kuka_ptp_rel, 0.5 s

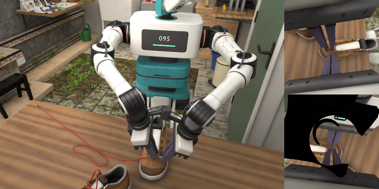R joints 91 0 -98 35 -64 86 -55, 572 5 97, -17 27 -95, 98 1 -17, 10. L joints 91 13 -101 50 -60 79 125, 565 44 76, -16 -34 -93, -98 -1 18, 4. Torso joints 318. Base. Camera 1118 31 695, -83 -11 -54, -14 99 1

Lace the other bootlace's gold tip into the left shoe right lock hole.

R: PTP_REL {A1 -1.49, A2 -0.66, A3 0.46, A4 0.05, A5 0.10, A6 -2.34, A7 0.52}
R: GRIP(9.9)
L: PTP_REL {A1 -2.51, A2 5.80, A3 3.52, A4 2.19, A5 3.24, A6 -2.53, A7 -4.44}
L: GRIP(0.0)
